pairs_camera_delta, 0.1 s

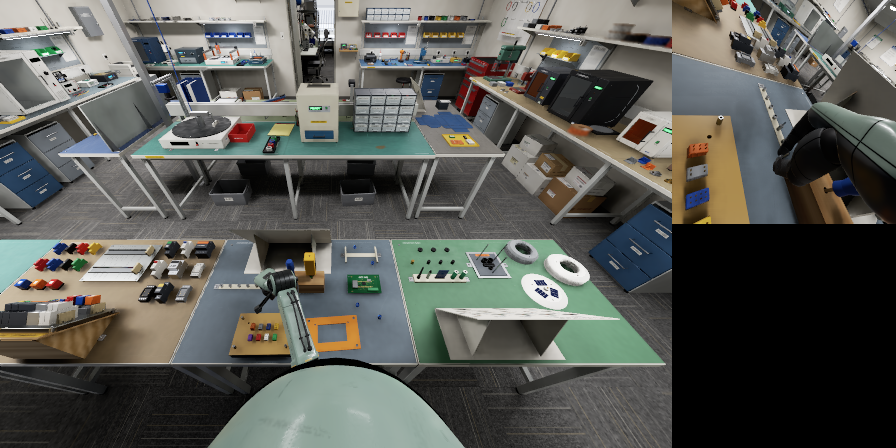R -268 286 909, -1 69 72, -71 -51 48, 0, tips 20 44 148, 22 70 150, 9 53 77, -14 50 68. Base. Head 0 45. Camera 933, 0 -71 -71

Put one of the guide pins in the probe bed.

position x=+28 y=+31 z=-30 rotation rx=-0.5 ry=-0.7 rz=+0.0 thumb thumb_x=+1 thumb_y=+9 thumb_z=-3 index index_x=+1 index_y=-8 index_z=-3 middle middle_x=+0 middle_y=+1 middle_z=-1 ring ring_x=+0 ring_y=+2 ring_z=-1 | base forward=+0 left=+0 turn_left=+0.0 | head pan=+0.0 tilt=+0.1
